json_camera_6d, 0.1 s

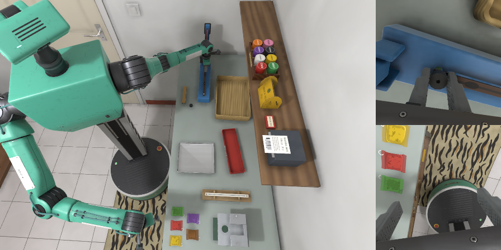R -198 467 932, 4 48 88, -94 32 -14, 110. L 135 -432 1517, 4 47 88, 5 88 -47, 25. Base. Camera 1229, -4 -47 -88
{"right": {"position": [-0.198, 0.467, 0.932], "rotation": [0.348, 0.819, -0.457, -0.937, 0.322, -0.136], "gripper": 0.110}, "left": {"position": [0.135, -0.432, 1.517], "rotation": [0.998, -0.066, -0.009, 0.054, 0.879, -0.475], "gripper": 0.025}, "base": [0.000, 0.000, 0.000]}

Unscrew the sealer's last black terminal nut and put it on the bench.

{"right": {"position": [-0.198, 0.467, 0.932], "rotation": [0.348, 0.819, -0.457, -0.937, 0.322, -0.136], "gripper": 0.110}, "left": {"position": [0.135, -0.431, 1.516], "rotation": [0.860, -0.464, 0.211, 0.509, 0.749, -0.425], "gripper": 0.000}, "base": [0.000, 0.000, 0.000]}
